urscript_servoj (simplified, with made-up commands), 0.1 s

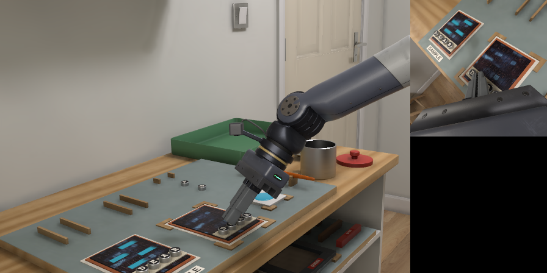R joints 14 3 116 43 39 -73, 441 0 49, 55 30 -78, 49 -87 0, 2. Torso joints 295. Camera 297 832 414, 21 -95 -25, -98 -21 -4
servoj([0.2528, 0.0558, 2.0281, 0.7486, 0.6782, -1.2676])
rq_move(249)
set_torso([0.295])

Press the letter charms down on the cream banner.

servoj([0.2786, 0.0434, 2.0224, 0.7340, 0.7086, -1.2684])
rq_move(241)
